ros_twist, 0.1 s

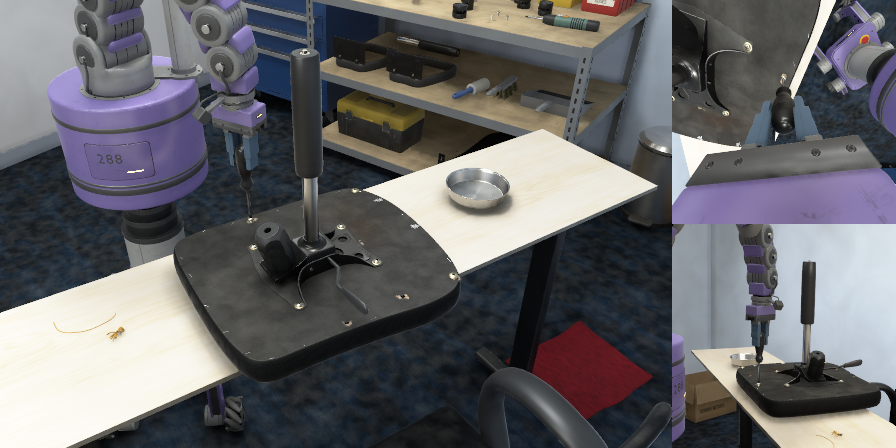R 337 300 211, -2 1 -100, -54 -84 1, 29. Base. Camera 1474 411 826, -82 5 -57, 7 100 -1

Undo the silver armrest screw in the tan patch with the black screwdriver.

twist: {linear: {x: -0.004, y: 0.005, z: -0.001}, angular: {x: 0.05, y: 0.01, z: 2.18}}
gripper: {position: 0.000}
cmd_vel: {linear: {x: 0.000, y: 0.000}, angular: {z: 0.00}}
